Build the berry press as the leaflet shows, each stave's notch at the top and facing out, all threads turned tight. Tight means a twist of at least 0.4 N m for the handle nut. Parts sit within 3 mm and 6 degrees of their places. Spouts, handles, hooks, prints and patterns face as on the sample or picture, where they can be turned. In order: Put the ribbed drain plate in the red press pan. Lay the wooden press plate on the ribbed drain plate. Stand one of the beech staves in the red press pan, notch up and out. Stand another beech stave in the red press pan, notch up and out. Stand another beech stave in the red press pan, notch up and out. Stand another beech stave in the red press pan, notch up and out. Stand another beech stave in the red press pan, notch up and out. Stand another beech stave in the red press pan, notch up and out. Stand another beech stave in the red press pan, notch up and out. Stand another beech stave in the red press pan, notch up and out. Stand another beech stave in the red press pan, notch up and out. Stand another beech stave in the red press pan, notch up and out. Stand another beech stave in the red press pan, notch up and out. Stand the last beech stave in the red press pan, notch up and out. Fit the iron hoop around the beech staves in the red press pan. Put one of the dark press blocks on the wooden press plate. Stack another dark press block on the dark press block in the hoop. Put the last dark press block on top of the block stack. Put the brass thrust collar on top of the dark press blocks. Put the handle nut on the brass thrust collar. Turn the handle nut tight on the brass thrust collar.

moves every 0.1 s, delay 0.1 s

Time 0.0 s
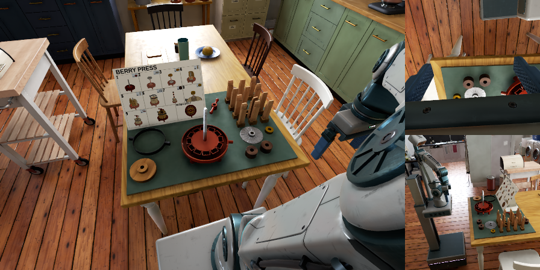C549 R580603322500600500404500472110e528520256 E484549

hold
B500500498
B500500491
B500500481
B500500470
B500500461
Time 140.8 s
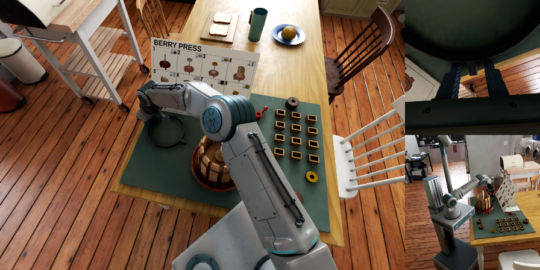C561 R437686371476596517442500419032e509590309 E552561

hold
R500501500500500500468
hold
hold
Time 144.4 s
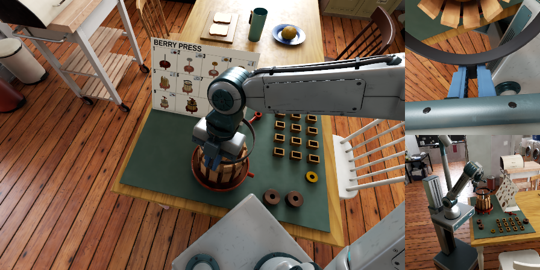C561 R502627294489596473589498455011e581537273 E552561

R501516499
hold
R500499500
hold
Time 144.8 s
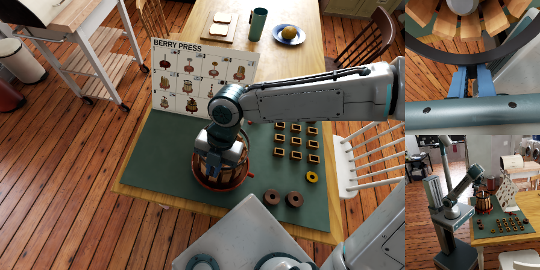C561 R503635292490595471593498463011e582541278 E552561

hold
R502500502502499499500
R503501503503499499500
R503503503
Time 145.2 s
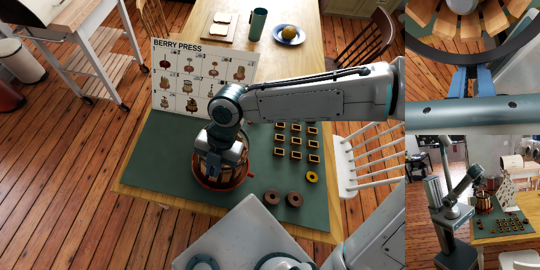C561 R503636293490596472593498463011e582541278 E552561

R501504501
R500506500
R500508500
R500514500
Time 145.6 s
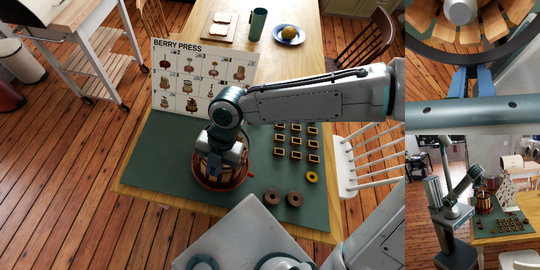C561 R503638293491596473593499463011e581541279 E552561

R501518500
R500517500
R500511501
R500504501
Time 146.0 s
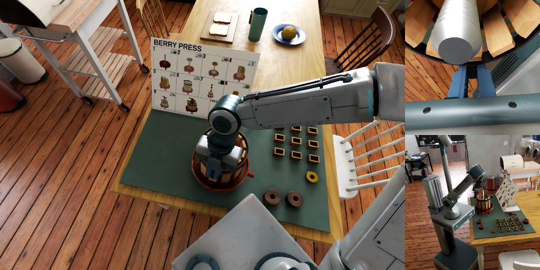C561 R503644293491596473593499463011e580544282 E552561

hold
hold
hold
hold
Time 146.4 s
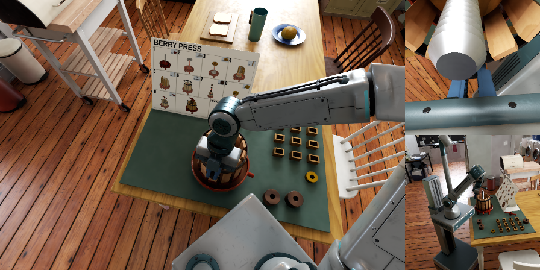C561 R503645294490596474593499463011e580544283 E552561

R501501500500500499513
hold
hold
R500500499500500500500
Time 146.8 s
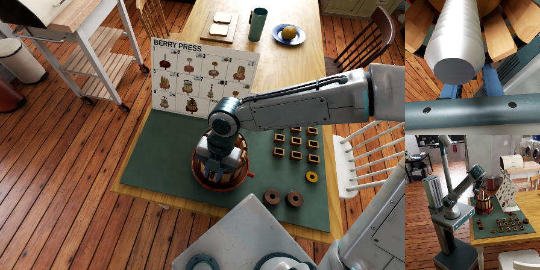C561 R504646294491596474593499463024e580544283 E552561

R500494499500501500500
R500484499500502499500
R504476500499506497540
R510473499498512494540
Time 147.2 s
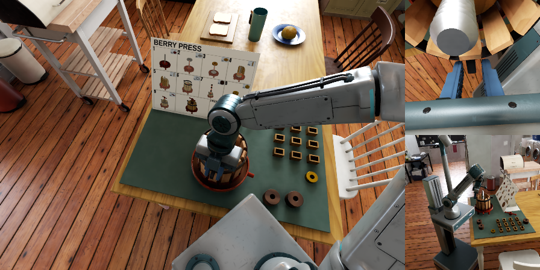C561 R503642293491596474592498462029e580543281 E552561

R518477498498515492532
R524483496498515492500
R526489496498515492500
R525494497499516491500
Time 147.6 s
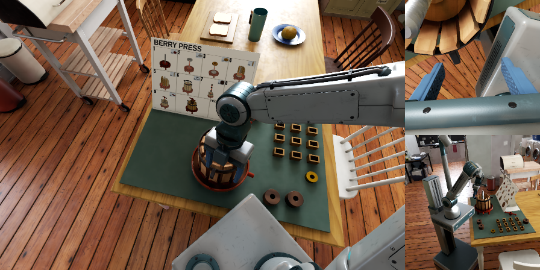C561 R511633293496596473582488444077e580535271 E552561

R523498497499516490500
R524500497499517490500
R527501497499518491500
R529502497500518490500
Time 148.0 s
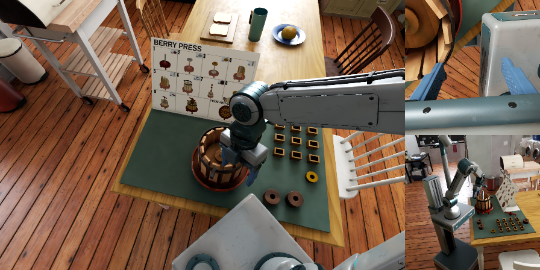C561 R521632291502596472564477426077e579530262 E552561

R531504496500517490500
R532506496501517490500
R535507496501517490500
R537508496501517490500
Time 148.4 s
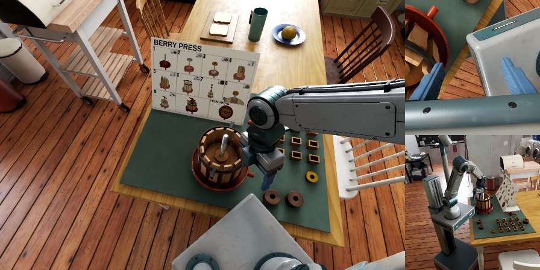C561 R534634290508596472540471413077e576525254 E552561

R537509496501517490500
R536510496501517490500
R533511496502517490500
R532513496502517489500
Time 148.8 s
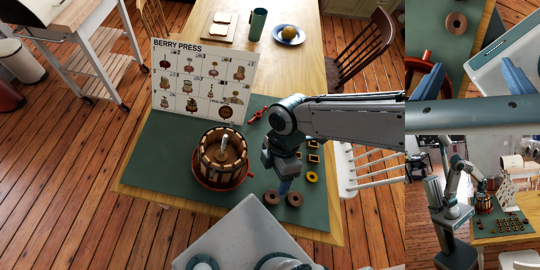C560 R549638288514595470513469406077e573523249 E552561

R530514496503517489500
R528515497503517490500
R525516497503517490500
R523517497503517490500
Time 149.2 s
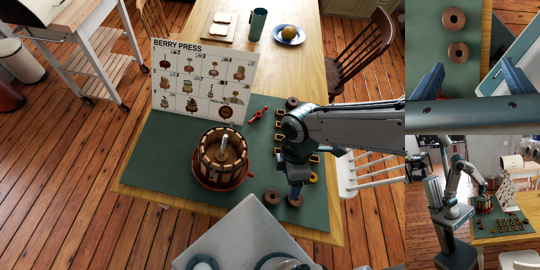C560 R561643286520593470486473405077e572523250 E552561

R522520498503517489500
R522523498504517489500
R521527498504517490500e513514523
R518529498505516490500e513516526
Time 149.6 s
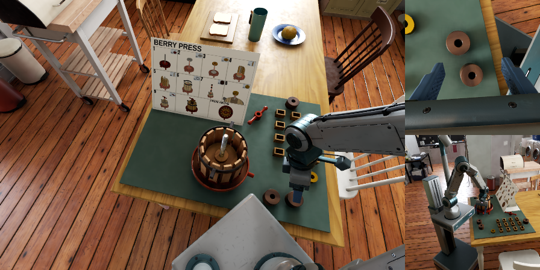C561 R570652285526592469460481410077e575526256 E552561

R514531498505516489500e511519530
R510533498505516489500
R506531499504515491500
R503526500504511493500
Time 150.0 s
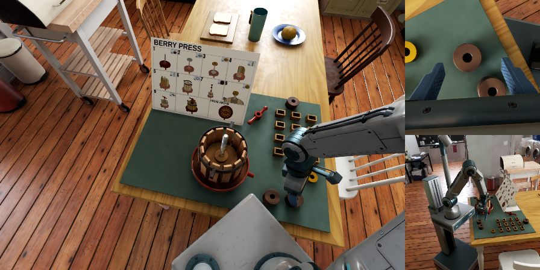C561 R575665284532589469439494421077e580534268 E552561

R502518500503507495500
hold
hold
hold
